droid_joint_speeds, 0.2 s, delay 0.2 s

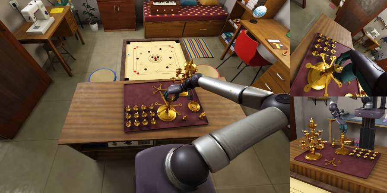R joints 70 73 65 100 143 -43 109, 487 -77 987, 0 0 -100, 34 94 0, 25, tips 16 27 124, 25 67 125, 6 67 125, -10 43 56, -22 42 51. Torso joints 836. Base. Head -6 54. Camera 14 145 1712, 58 -6 -81, -10 -100 0

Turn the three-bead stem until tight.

[-0.52, 0.29, 0.17, -0.73, -0.13, -1.47, -1.44, 0.64, -0.005, -0.004, 0.000, 0.000, 0.000, 0.000, 0.000, 0.000, 0.000, 0.000, 0.002, 0.016, 0.000, -0.001, 0.008, 0.000, 0.000, 0.000, 0.00, 0.00, 0.00]
